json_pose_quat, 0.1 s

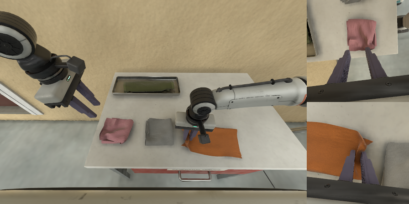R 348 -155 813, -1 -8 -100, 14 99 -8, 15. L 385 214 982, 9 -14 -99, -100 -1 -9, 38. Base. Head 0 52. Camera 145 1 1328, 62 0 -79, 0 -100 0
{"right": {"position": [0.348, -0.155, 0.813], "rotation": [0.001, -0.071, -0.997, 0.038], "gripper": 0.015}, "left": {"position": [0.385, 0.214, 0.982], "rotation": [0.018, 0.705, -0.704, 0.081], "gripper": 0.038}, "base": [0.000, 0.000, 0.000], "head": [0.002, 0.907]}

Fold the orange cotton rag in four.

{"right": {"position": [0.347, -0.161, 0.810], "rotation": [0.004, -0.075, -0.995, 0.058], "gripper": 0.012}, "head": [0.002, 0.908]}
